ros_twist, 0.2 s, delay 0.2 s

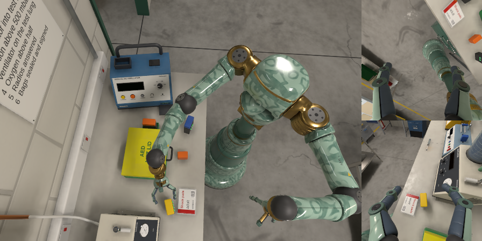R 579 27 347, 37 69 -62, 88 -47 0, 60, tips 0 -36 96, 0 35 97. L 349 274 416, 0 0 -100, 0 -100 0, 83, tips 0 50 96, 0 -49 97. Camera 575 101 1245, -26 -29 -92, -75 66 1

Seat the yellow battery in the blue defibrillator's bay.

right_twist: {linear: {x: -0.004, y: -0.002, z: -0.095}, angular: {x: 0.00, y: 0.00, z: 0.00}}
right_gripper: {position: 0.060}
right_thumb: {thumb_x: 0.000, thumb_y: 0.000, thumb_z: 0.000}
right_index: {index_x: 0.000, index_y: 0.000, index_z: 0.000}
left_twist: {linear: {x: 0.000, y: 0.000, z: -0.096}, angular: {x: 0.00, y: 0.00, z: 0.00}}
left_gripper: {position: 0.083}
left_thumb: {thumb_x: 0.000, thumb_y: 0.000, thumb_z: 0.000}
left_index: {index_x: 0.000, index_y: 0.000, index_z: 0.000}
